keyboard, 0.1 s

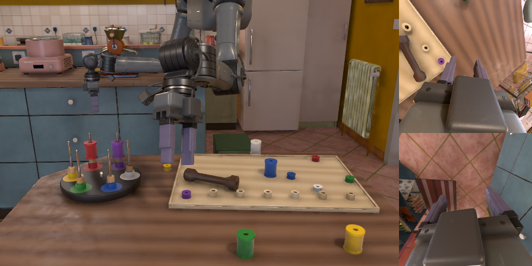R -485 409 1628, 0 100 0, -28 0 96, 94. L -44 269 656, -2 89 -45, -67 -35 -66, 44. Base. Camera 1247, 0 31 95, 100 1 0

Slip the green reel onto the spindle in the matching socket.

L> d9 f2 s11 k2 e3 l3
